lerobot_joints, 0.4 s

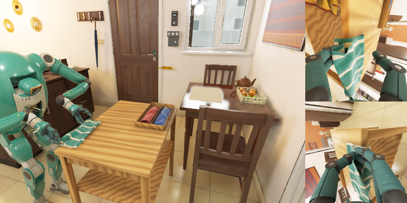R joints 49 44 -82 128 -18 -93 -84, 417 -120 790, 84 -1 -54, -54 0 -84, 0, tips 0 -7 146, 12 5 148, -12 7 148. L joints 43 47 -76 128 -21 -87 -88, 424 133 789, 85 -1 -53, 53 -1 85, 80, tips 0 49 145, 12 -48 147, -12 -47 146. Torso joints 461. Base. Camera 1179 -703 1356, -29 88 -39, 95 31 -1
{"right_j1.pos": 49.3, "right_j2.pos": 44.2, "right_j3.pos": -82.1, "right_j4.pos": 127.7, "right_j5.pos": -18.1, "right_j6.pos": -92.8, "right_j7.pos": -83.8, "right_grip.pos": 0, "right_thumb_x.pos": 0.0, "right_thumb_y.pos": -7.3, "right_thumb_z.pos": 146.0, "right_index_x.pos": 11.5, "right_index_y.pos": 4.7, "right_index_z.pos": 147.9, "right_middle_x.pos": -11.5, "right_middle_y.pos": 6.9, "right_middle_z.pos": 147.6, "left_j1.pos": 43.4, "left_j2.pos": 46.6, "left_j3.pos": -76.3, "left_j4.pos": 127.8, "left_j5.pos": -20.9, "left_j6.pos": -87.2, "left_j7.pos": -88.0, "left_grip.pos": 63, "left_thumb_x.pos": 0.0, "left_thumb_y.pos": 49.2, "left_thumb_z.pos": 145.3, "left_index_x.pos": 11.5, "left_index_y.pos": -47.8, "left_index_z.pos": 146.8, "left_middle_x.pos": -11.5, "left_middle_y.pos": -47.4, "left_middle_z.pos": 146.4, "t1.pos": 461.0, "forward.pos": 0.0, "left.pos": 0.0, "turn_left.pos": 0.0}

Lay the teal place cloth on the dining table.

{"right_j1.pos": 49.3, "right_j2.pos": 44.2, "right_j3.pos": -82.1, "right_j4.pos": 127.7, "right_j5.pos": -18.1, "right_j6.pos": -92.8, "right_j7.pos": -83.8, "right_grip.pos": 0, "right_thumb_x.pos": 0.0, "right_thumb_y.pos": 5.5, "right_thumb_z.pos": 140.3, "right_index_x.pos": 11.5, "right_index_y.pos": -7.0, "right_index_z.pos": 142.7, "right_middle_x.pos": -11.5, "right_middle_y.pos": -3.4, "right_middle_z.pos": 143.0, "left_j1.pos": 43.0, "left_j2.pos": 46.7, "left_j3.pos": -76.5, "left_j4.pos": 128.6, "left_j5.pos": -21.4, "left_j6.pos": -87.8, "left_j7.pos": -88.1, "left_grip.pos": 63, "left_thumb_x.pos": 0.0, "left_thumb_y.pos": 49.1, "left_thumb_z.pos": 145.1, "left_index_x.pos": 11.5, "left_index_y.pos": -47.6, "left_index_z.pos": 146.6, "left_middle_x.pos": -11.5, "left_middle_y.pos": -47.8, "left_middle_z.pos": 146.3, "t1.pos": 461.1, "forward.pos": 0.0, "left.pos": 0.0, "turn_left.pos": 0.0}
